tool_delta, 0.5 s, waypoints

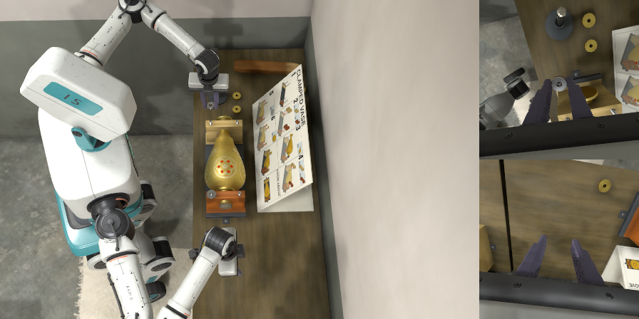R 19 1591 380, 19 98 1, -3 0 100, 46. L -76 1637 960, 1 100 0, 100 -1 -4, 29. Base. Camera 1769, 2 91 41, 100 -2 0

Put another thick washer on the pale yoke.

R500500500 L463522455501500543472 B500500500
